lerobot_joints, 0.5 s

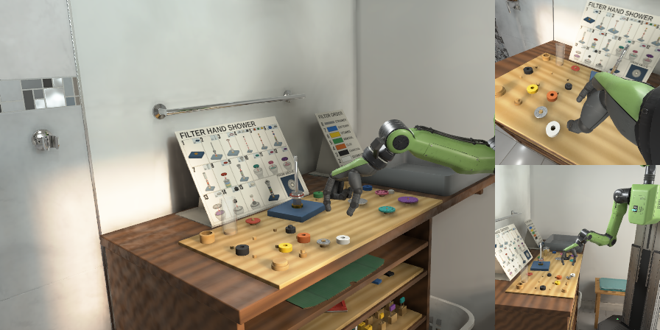R joints -6 14 117 -70 55, 474 -231 79, 25 28 -93, 76 -66 0, 28, tips 15 17 124, 15 78 125, 6 43 74, -10 40 66. Torso joints 771. Base. Camera 646 826 427, 5 -98 -21, -100 -4 -6
{"j1.pos": -6.4, "j2.pos": 14.4, "j3.pos": 117.3, "j4.pos": -70.4, "j5.pos": 55.2, "grip.pos": 30, "thumb_x.pos": 15.1, "thumb_y.pos": 17.0, "thumb_z.pos": 124.0, "index_x.pos": 14.9, "index_y.pos": 77.6, "index_z.pos": 125.2, "middle_x.pos": 6.4, "middle_y.pos": 43.3, "middle_z.pos": 73.8, "ring_x.pos": -10.1, "ring_y.pos": 40.3, "ring_z.pos": 65.7, "t1.pos": 770.9, "forward.pos": 0.0, "left.pos": 0.0, "turn_left.pos": 0.0}

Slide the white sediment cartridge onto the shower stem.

{"j1.pos": -6.8, "j2.pos": 6.7, "j3.pos": 115.6, "j4.pos": -66.8, "j5.pos": 43.7, "grip.pos": 30, "thumb_x.pos": 15.1, "thumb_y.pos": 16.7, "thumb_z.pos": 124.7, "index_x.pos": 14.9, "index_y.pos": 77.5, "index_z.pos": 125.1, "middle_x.pos": 6.5, "middle_y.pos": 43.4, "middle_z.pos": 74.0, "ring_x.pos": -10.1, "ring_y.pos": 40.4, "ring_z.pos": 65.9, "t1.pos": 770.9, "forward.pos": 0.1, "left.pos": 0.0, "turn_left.pos": 0.0}
